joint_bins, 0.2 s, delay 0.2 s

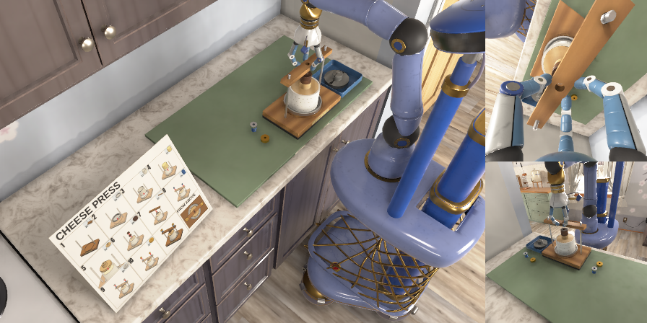R joints -35 6 -38 94 4 82 -4, 447 5 236, -2 1 -100, 100 1 -2, 36, tips 0 -33 147, 19 12 144, -19 12 144. Torso joints 507. Base. Camera -229 1039 1231, 43 -45 -78, -74 -68 -1

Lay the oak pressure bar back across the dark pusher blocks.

128 128 128 131 128 125 128 36 128 128 128 128 128 128 128 128 128 128 128 128 128
